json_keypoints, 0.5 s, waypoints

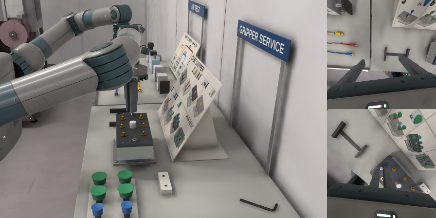R 513 122 123, 0 0 -100, 68 -73 0, 12. L 467 400 162, 0 0 -100, 30 -95 0, 127. Base. Camera 571 -1010 584, 5 92 -38, 100 -5 1
{"right": {"points": [513.8, 121.2, 242.9, 502.5, 133.5, 122.9, 524.4, 109.9, 122.8]}, "left": {"points": [467.5, 399.5, 282.2, 488.8, 329.6, 162.0, 445.1, 469.9, 162.5]}, "base": [0.0, 0.0, 0.000]}

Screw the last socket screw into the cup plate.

{"right": {"points": [513.4, 121.1, 239.2, 506.9, 129.0, 119.2, 520.5, 114.3, 119.2]}, "left": {"points": [468.2, 399.8, 282.0, 489.4, 329.8, 161.7, 445.7, 470.2, 162.2]}, "base": [0.1, -0.1, 0.000]}
